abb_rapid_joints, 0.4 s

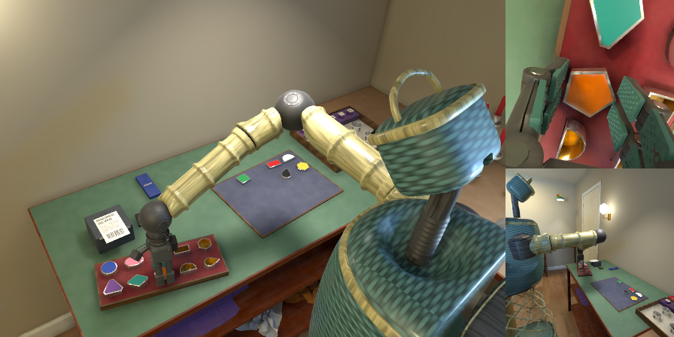R joints 98 7 67 97 95 67 18, 643 188 49, 0 0 -100, 93 -36 0, 53. Torso joints 642. Camera -117 576 1156, 55 -53 -65, -67 -75 4
MoveAbsJ [97.5,7.2,66.8,97.3,95.2,67.1,18.4], vmax, fine, tool0;
g_MoveTo 52.7;
Set_torso [642.4];

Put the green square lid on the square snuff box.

MoveAbsJ [99.3,11.9,67.7,99.6,96.2,68.5,14.6], vmax, fine, tool0;
g_MoveTo 47.7;
